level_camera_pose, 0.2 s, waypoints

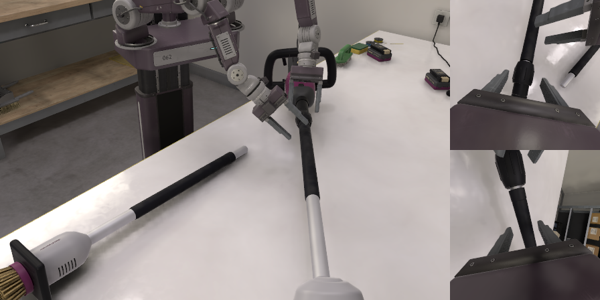R 242 698 1216, 75 64 -18, 65 -76 -2, 64. L 289 698 1360, -7 83 -56, -99 0 12, 81. Camera 1704, 1 54 84, 100 -1 0
R560674554575564482565424498064 L572675590493583444401500512081

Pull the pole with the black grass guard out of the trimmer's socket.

R565678553575564483565424498064 L572680588493583444401500512081
